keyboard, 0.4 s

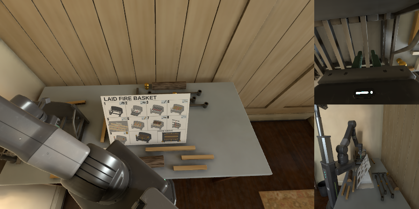R -513 691 301, 0 100 0, 100 0 1, 26. Base. Camera 810, 0 83 55, 100 0 0

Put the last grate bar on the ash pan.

> d29 r88 w21
